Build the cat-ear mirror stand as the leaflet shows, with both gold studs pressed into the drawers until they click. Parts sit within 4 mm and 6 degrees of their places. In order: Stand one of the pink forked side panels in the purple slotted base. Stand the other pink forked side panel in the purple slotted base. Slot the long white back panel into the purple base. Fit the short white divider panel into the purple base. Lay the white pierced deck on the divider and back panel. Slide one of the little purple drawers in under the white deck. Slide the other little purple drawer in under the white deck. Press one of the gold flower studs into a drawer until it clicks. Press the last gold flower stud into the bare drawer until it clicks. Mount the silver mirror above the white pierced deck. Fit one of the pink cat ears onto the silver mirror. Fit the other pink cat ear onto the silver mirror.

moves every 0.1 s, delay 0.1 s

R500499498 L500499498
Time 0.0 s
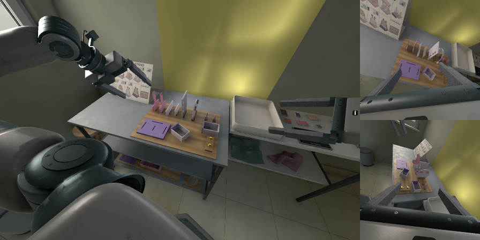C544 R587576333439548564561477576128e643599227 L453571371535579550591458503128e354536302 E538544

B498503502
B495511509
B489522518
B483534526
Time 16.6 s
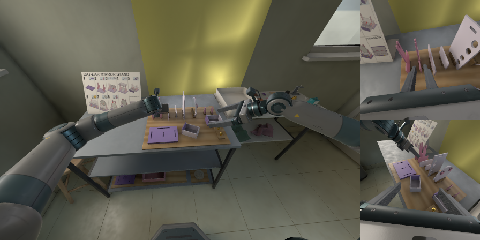C542 R545607371433562542553500585128e653574286 L467628409496571570600500506024e395591324 E497542

L498513513
L497521520
L497524524501499500500
L497523523
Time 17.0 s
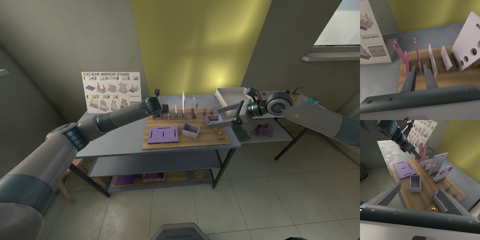C542 R545607371433562542553500585128e653574286 L467633414495571570600500507024e397593324 E497542

L498519519
L498513514
L498509509
hold
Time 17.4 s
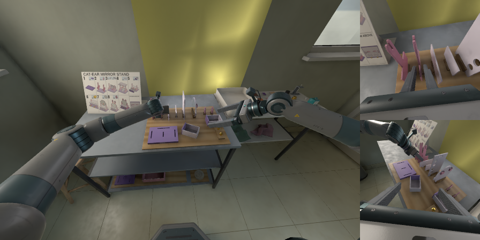C542 R545607371433562542553500585128e653574286 L466639420495570571600500507024e399594324 E497542

hold
hold
hold
L500499499500500500476
hold
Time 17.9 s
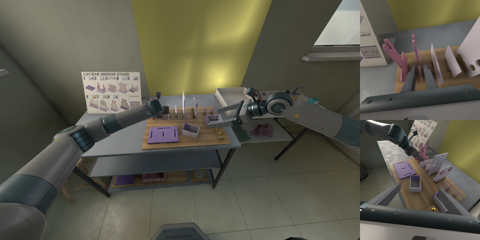C542 R545607371433562542553500585128e653574286 L466639420495570571600500507024e399595324 E497542

hold
hold
L499499499
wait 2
L499488499
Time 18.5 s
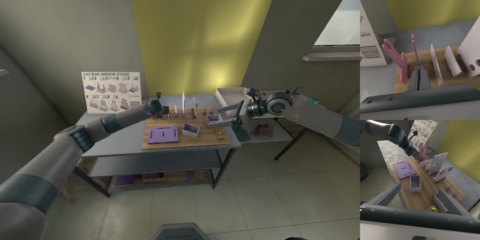C542 R545607371433562542553500585128e653574286 L466639420495570571600500507004e400595324 E497542

L500475498
L501457495
L505448489
L513450476
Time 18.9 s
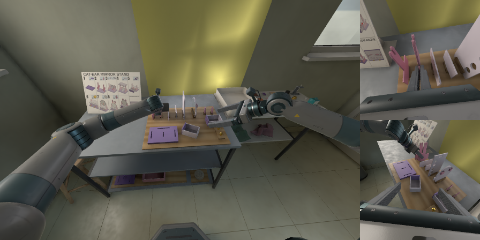C542 R545607371433562542553500585128e653574286 L467629419495570571600500507004e399590326 E497542

L521462463
L528479451
L531492444
L533501441
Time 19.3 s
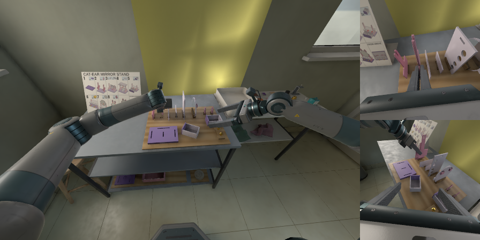C542 R545607371433562542553500585128e653574286 L474620406495570571600500507004e400587327 E497542

L534506440
L534508440e524519502
L534510440499500500500
L531516445
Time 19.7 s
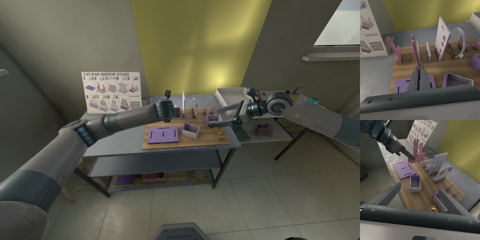C542 R545608371433562542553500585128e653574286 L485623388495570571600500507004e406592328 E497542

L526522453
L518528466
L511528479
L505524489
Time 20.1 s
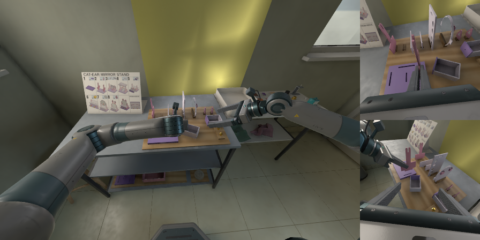C542 R545608371433562542553500585128e653575286 L492630376495571571600500507004e412599327 E497542

L502517495
hold
hold
L499501499
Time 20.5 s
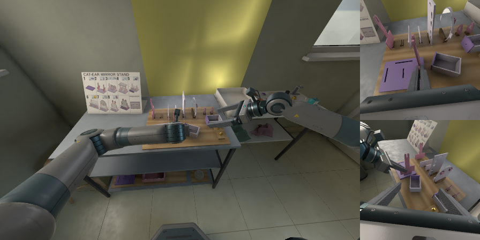C542 R545608371433562542553500585128e653574286 L493635375495571570600500507004e413602326 E497542

hold
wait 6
L500499498
L500501498501501500500
L500503498
